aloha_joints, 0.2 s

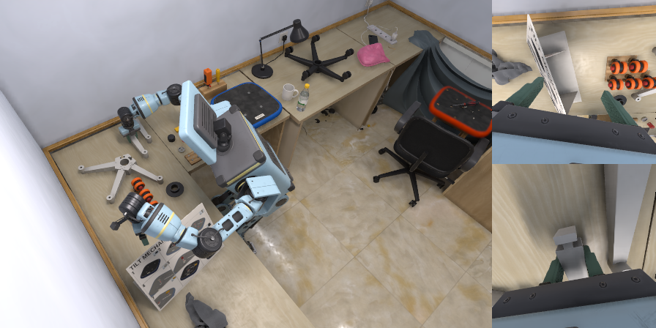R joints 112 69 -91 77 -91 80 81, 523 -536 780, 0 1 -100, -95 -30 0, 34. L joints 138 34 -76 76 98 -115 45, 571 239 1081, 0 0 -100, 0 -100 0, 110. Torso joints 335. Base. Camera 483 898 2333, -28 -53 -80, -92 38 7
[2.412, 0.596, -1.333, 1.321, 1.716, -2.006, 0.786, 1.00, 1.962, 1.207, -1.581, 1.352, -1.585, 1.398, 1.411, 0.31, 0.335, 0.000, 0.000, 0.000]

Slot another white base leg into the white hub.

[2.411, 0.596, -1.333, 1.322, 1.716, -2.006, 0.786, 1.00, 2.014, 1.224, -1.551, 1.382, -1.585, 1.480, 1.398, 0.22, 0.335, 0.000, 0.000, 0.000]
